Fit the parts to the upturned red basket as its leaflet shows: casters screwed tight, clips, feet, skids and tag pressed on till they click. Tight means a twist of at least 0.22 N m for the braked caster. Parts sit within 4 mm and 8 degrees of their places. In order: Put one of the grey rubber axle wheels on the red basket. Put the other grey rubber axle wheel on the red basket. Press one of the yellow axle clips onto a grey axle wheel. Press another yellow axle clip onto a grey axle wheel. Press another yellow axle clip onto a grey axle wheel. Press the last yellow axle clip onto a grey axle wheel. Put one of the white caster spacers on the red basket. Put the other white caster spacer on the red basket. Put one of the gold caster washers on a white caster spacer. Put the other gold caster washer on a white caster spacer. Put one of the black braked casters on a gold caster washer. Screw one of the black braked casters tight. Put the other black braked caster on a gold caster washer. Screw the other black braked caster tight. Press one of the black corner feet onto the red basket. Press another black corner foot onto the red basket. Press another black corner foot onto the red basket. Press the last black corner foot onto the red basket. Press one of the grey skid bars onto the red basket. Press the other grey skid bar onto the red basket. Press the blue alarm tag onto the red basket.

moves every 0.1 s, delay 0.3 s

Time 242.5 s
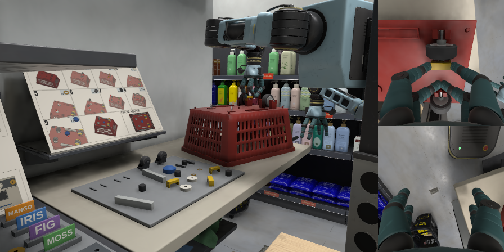C510 R643567567500600500414500448112t519434631i519566631m481566631r481434631e682537506 L567521558498600499582502557032t519523630i519476631m481495625r481506625e522465497

Lt500505501i500496500m500481505r500518505
Lt499500500m500487503r500513503
L500497498i500501500m500492502r500508502
L500491499t500498500i500501500r500505501
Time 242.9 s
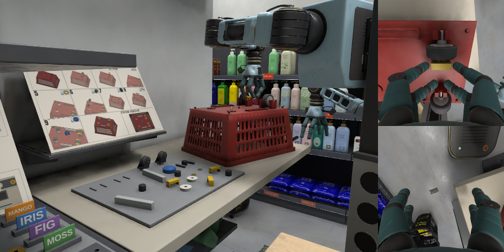C510 R643567567500600500414500448112t519434631i519566631m481566631r481434631e682537506 L567521558498600499582502557046t519531631i519469631m481483628r481517628e522465497

L497487494t500500501i500500501m500496500r500504500
L492485486t500501500i500500501m500497500r500503500
L484487475i500499500
L477490464499499499500
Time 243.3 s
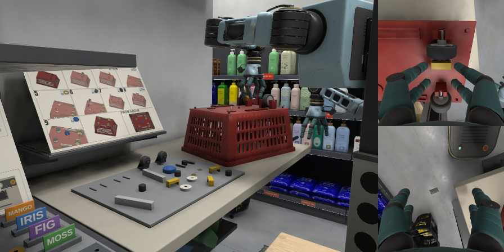C510 R643567567500600500414500448112t519434631i519566631m481566631r481434631e682537506 L567520558498600499582502557047t518532631i519468631m481471631r481529631e522464497

L470494454498499499500i500500499
L464498446497499498500e461498454
L461500440497498498500
L459501436496498498500
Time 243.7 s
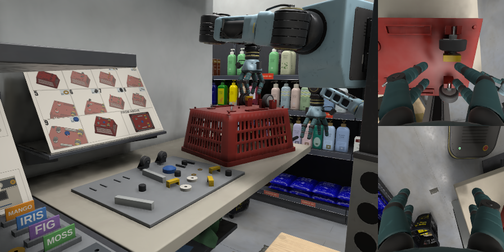C510 R643567567500600500414500448112t519434631i519566631m481566631r481434631e682537506 L563516551498600500582502557049t518532631i519468631m481468631r481532631e516462491

L458501434496498498500
L458502434495498497500
L458503435495498497500
L459505437495498497500
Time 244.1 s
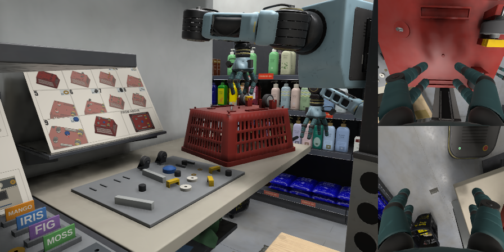C510 R643567567500600500414500448112t519434631i519566631m481566631r481434631e682537506 L549515532501600498581501559048t518532631i519468631m481468631r481532631e502462473

L459508438495498498500
L459513439495498498500
L459519439496498497500
L460525440496498497500
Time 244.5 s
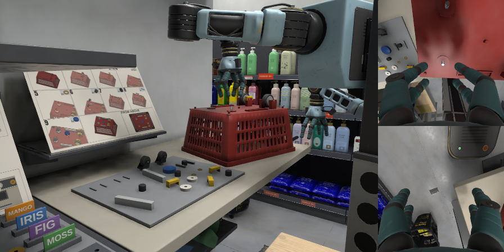C510 R643567567500600500414500448112t519434631i519566631m481566631r481434631e682537506 L534516510504600494580500560048t518532631i519468631m481468631r481532631e494466447

L462530440496498497500
L464533440495498498500
L467535440496498498500
Re500500499 L469536439496498498500e532503452
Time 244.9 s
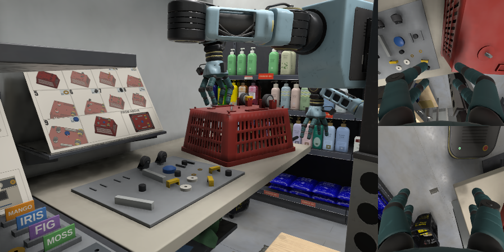C510 R643567567500600500414500448112t519434631i519566631m481566631r481434631e682537506 L519522489508599490578499562048t518532631i519468631m481468631r481532631e496470420

L470537439496498498500e533503458
L470537439
L470537439497499499500
L470537439497499499500
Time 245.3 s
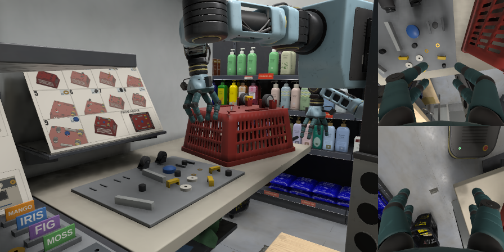C510 R643567567500600500414500448112t519434631i519566631m481566631r481434631e682537506 L507535468512598486576499565048t518532631i519468631m481468631r481532631e507472400

L472535443497499499500
L476532450498499499500e511498490
L481527462e506500494
L488521474e503501498
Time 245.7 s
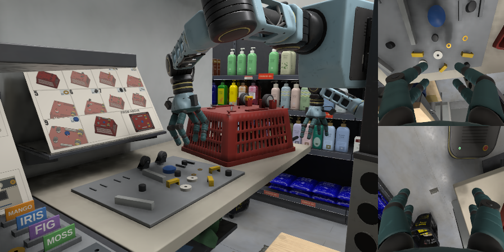C510 R643567567500600500414500448112t519434631i519566631m481566631r481434631e682537506 L496548448515597483575499566048t518532631i519468631m481468631r481532631e516471389

L493513485499500501500e500500499
hold
hold
L501500499
